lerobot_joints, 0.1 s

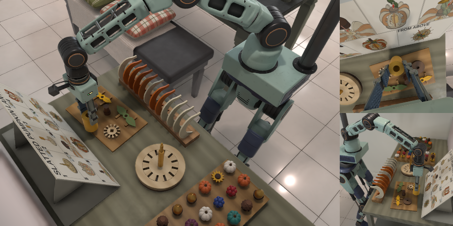R joints 32 58 18 60 -17 64 -17, 626 -258 93, 1 0 -100, 4 -100 0, 43. Torso joints 406. Base. Camera 888 368 939, -45 -42 -79, -73 68 6
{"j1.pos": 32.4, "j2.pos": 57.7, "j3.pos": 18.3, "j4.pos": 60.2, "j5.pos": -16.9, "j6.pos": 64.1, "j7.pos": -17.2, "grip.pos": 31, "t1.pos": 405.7, "forward.pos": 0.0, "left.pos": 0.0, "turn_left.pos": 0.0}

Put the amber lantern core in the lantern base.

{"j1.pos": 31.8, "j2.pos": 52.5, "j3.pos": 19.3, "j4.pos": 64.3, "j5.pos": -16.6, "j6.pos": 65.5, "j7.pos": -15.0, "grip.pos": 24, "t1.pos": 406.2, "forward.pos": 0.0, "left.pos": 0.0, "turn_left.pos": 0.0}
